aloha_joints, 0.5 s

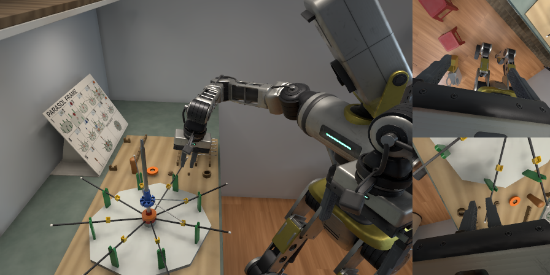R joints 62 70 -61 125 73 -103 -18, 368 -324 148, 9 -19 -98, 92 -36 16, 19. L joints 119 58 -82 129 124 -104 77, 282 199 322, 0 0 -100, 0 -100 0, 110. Torso joints 366. Base. Camera 650 372 701, -38 -77 -52, -90 43 3
[2.081, 1.009, -1.432, 2.249, 2.157, -1.822, 1.337, 1.00, 1.089, 1.230, -1.058, 2.187, 1.274, -1.798, -0.311, 0.17, 0.366, 0.000, 0.000, 0.000]

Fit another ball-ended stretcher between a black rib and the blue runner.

[2.081, 1.008, -1.432, 2.249, 2.157, -1.823, 1.338, 1.00, 0.960, 1.656, -1.025, 2.203, 1.475, -1.521, 0.081, 0.17, 0.366, 0.000, 0.000, 0.000]
